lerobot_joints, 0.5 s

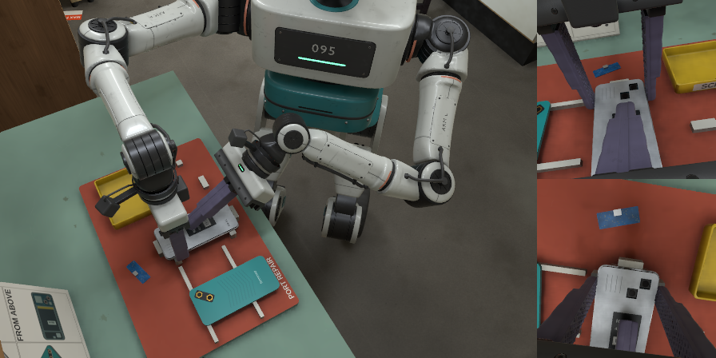R joints 107 32 -98 73 -77 95 89, 549 -205 38, 0 0 -100, -74 -67 0, 73. L joints 67 5 -65 102 -143 70 37, 515 -179 47, 55 -61 -57, -74 -67 0, 0. Torso joints 201. Camera 931 60 870, -55 -12 -83, -23 97 1
{"right_j1.pos": 107.2, "right_j2.pos": 31.8, "right_j3.pos": -97.8, "right_j4.pos": 73.5, "right_j5.pos": -76.6, "right_j6.pos": 95.4, "right_j7.pos": 89.0, "right_grip.pos": 57, "left_j1.pos": 67.2, "left_j2.pos": 5.4, "left_j3.pos": -65.1, "left_j4.pos": 101.6, "left_j5.pos": -142.9, "left_j6.pos": 70.0, "left_j7.pos": 37.0, "left_grip.pos": 0, "t1.pos": 201.0}

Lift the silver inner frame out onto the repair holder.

{"right_j1.pos": 108.5, "right_j2.pos": 31.4, "right_j3.pos": -99.3, "right_j4.pos": 72.9, "right_j5.pos": -75.1, "right_j6.pos": 95.1, "right_j7.pos": 88.5, "right_grip.pos": 48, "left_j1.pos": 66.3, "left_j2.pos": 5.7, "left_j3.pos": -65.7, "left_j4.pos": 101.4, "left_j5.pos": -143.5, "left_j6.pos": 69.3, "left_j7.pos": 36.9, "left_grip.pos": 0, "t1.pos": 200.5}
